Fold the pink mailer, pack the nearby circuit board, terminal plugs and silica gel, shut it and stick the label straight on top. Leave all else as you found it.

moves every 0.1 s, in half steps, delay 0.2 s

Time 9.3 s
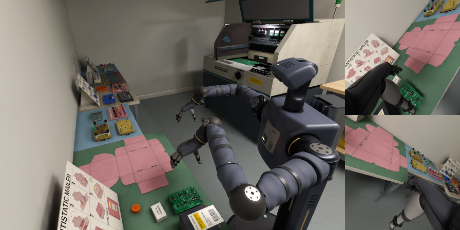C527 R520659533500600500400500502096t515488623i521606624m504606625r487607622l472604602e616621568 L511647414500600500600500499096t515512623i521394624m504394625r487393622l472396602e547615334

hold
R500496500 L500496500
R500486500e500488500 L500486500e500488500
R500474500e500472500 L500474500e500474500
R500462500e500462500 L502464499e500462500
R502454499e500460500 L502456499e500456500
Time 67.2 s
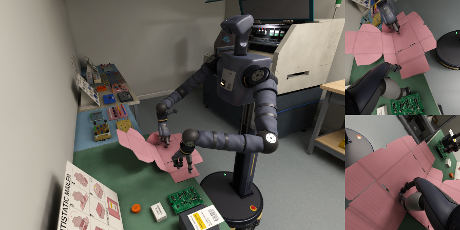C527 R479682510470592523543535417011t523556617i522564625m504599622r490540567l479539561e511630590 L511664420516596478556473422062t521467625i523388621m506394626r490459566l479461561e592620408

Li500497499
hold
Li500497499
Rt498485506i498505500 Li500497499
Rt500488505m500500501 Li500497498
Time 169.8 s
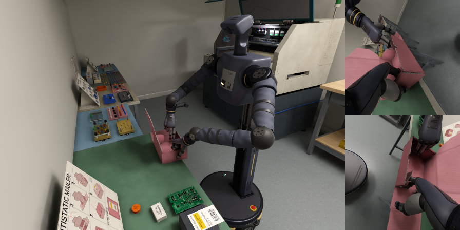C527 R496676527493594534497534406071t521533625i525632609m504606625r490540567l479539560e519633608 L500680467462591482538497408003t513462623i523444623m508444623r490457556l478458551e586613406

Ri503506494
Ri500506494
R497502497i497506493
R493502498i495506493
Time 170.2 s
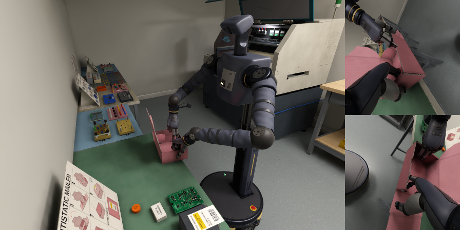C527 R498676526492594534497534406073t521533625i527637605m504606625r490540567l479539560e519633608 L500680467462591482538497408003t513462623i523445623m509444623r490457556l478458551e585613406

R484500501i495505494
R470500510500504500500
R458500520500512500500i498504496
R460500534500520500500i498503496
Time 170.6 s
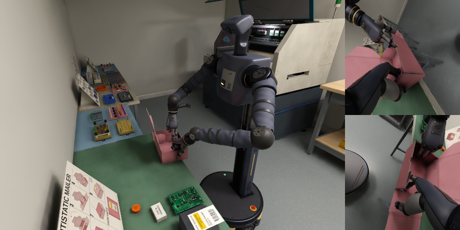C527 R495676527493594534496534406075t521533625i521640601m504606625r490540567l479539560e519633608 L500680467462591482538498408003t513462623i523444623m509443623r490457556l478458551e585613406

R470502545500524500500
R484498554500524500500
R495490556497524499500
R496476545489524499500
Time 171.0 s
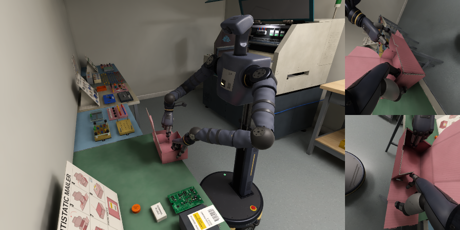C527 R490675537498594535480534408076t521533625i519643597m504606625r490540567l479539560e521630616 L500680467462591482538497408003t513462623i523444623m509444623r490457556l478458551e585613406

R491462532482522502500
R481452521475518502500
R471446507472516503500
R448444489472512503500
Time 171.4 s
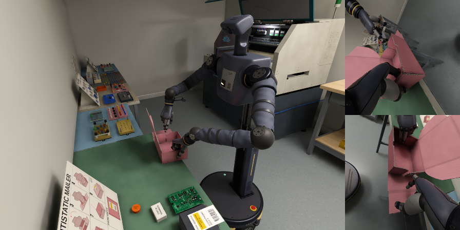C527 R489667545502598522465521409077t521533625i519643597m504606625r490540567l479539560e526626628 L500680467462591482538497408003t513462623i523444623m509443623r490457556l478458551e585613406

R431446474473508502500
R427456469480506502500
R432470471488504502500
R439488480492502502500
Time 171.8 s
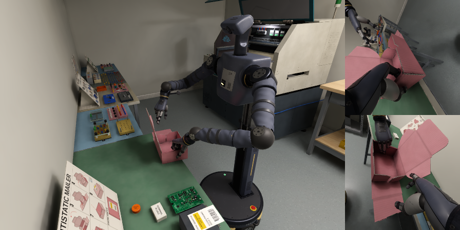C527 R476656540501600502458502409077t521533625i519643597m504606625r490540567l479539560e524624628 L500680467462591482538497408003t513462623i523445623m509444623r490457556l478458551e585613406

R445506486493500504500i499501499
R450516489493500504500i498502498
R455520489493502504500
R458524486494502502500
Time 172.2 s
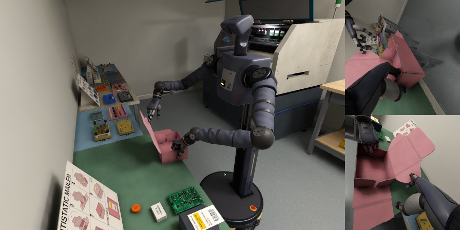C527 R465655537499600496458496409077t521533625i520644596m504606625r490540567l479539560e520625622 L500680467462591482538497408003t513462623i523444623m509444623r490457556l478458551e585613406

R460526488496500501500
R470520491
R486512494498502501500
R509498501502502499500
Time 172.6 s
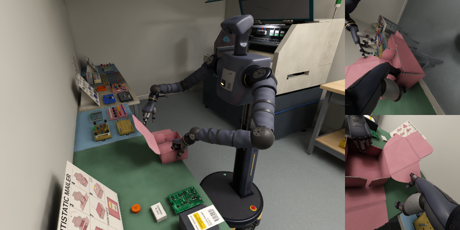C527 R457659535497600493458492409077t521533625i520645595m504606625r490540567l479539560e519626618 L500680467462591482538497408003t513462623i523444623m508444623r490457556l478458551e585613406

R532484509508502498500
R549478514511502494500
R558480517510502493500
R565498527507504496500i498501498
